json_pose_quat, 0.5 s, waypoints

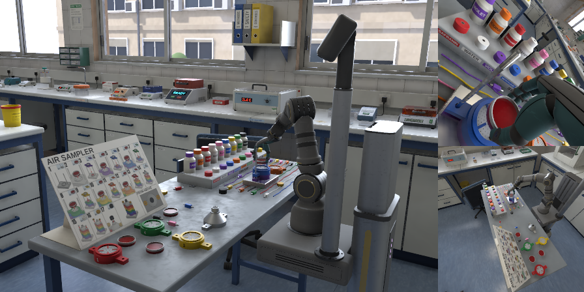R 387 -297 110, 0 0 -100, 97 -25 0, 51, tips 13 10 104, 17 76 107, 4 71 106. Base. Camera -358 1344 606, 49 -84 -24, -86 -51 1
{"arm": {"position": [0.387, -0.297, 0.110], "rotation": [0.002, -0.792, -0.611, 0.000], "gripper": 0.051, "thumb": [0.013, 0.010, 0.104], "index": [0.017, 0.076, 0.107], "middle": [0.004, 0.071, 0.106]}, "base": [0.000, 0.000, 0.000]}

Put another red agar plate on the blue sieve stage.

{"arm": {"position": [0.384, -0.296, 0.101], "gripper": 0.036, "thumb": [0.011, 0.019, 0.103], "middle": [0.004, 0.063, 0.104]}}
